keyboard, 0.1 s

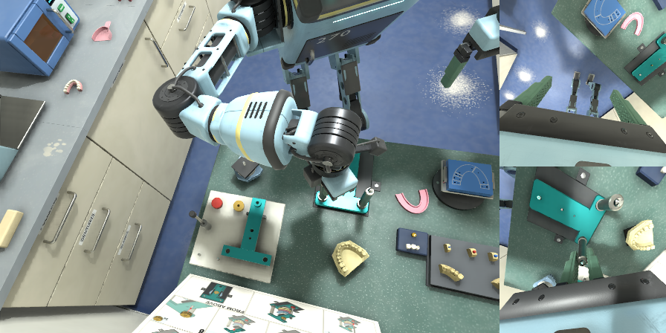R 66 628 227, 0 100 -1, 44 -1 -90, 17. L 365 519 405, 0 100 0, -97 0 -24, 110. Base. Camera 733, -14 90 41, 99 15 0

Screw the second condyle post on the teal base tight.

R> e12 x8
